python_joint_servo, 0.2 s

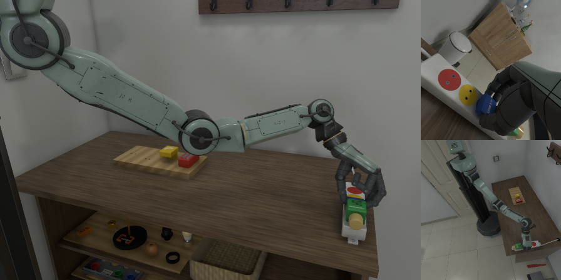R joints 3 48 51 -34 -76 35, 822 -143 858, -15 -21 -97, 76 -65 2, 37, tips 19 27 148, 31 82 150, 8 83 149, -14 51 67. Torso joints 596. Base. Camera 223 -778 1347, 26 90 -36, 96 -29 -3
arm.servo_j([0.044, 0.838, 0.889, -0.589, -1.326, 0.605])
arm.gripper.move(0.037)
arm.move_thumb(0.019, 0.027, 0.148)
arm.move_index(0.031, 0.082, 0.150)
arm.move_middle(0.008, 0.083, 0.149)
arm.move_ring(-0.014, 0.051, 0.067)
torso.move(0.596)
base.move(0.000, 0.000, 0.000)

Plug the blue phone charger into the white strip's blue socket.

arm.servo_j([0.043, 0.835, 0.893, -0.589, -1.325, 0.602])
arm.gripper.move(0.022)
arm.move_thumb(0.021, 0.050, 0.143)
arm.move_index(0.030, 0.070, 0.147)
arm.move_middle(0.008, 0.073, 0.146)
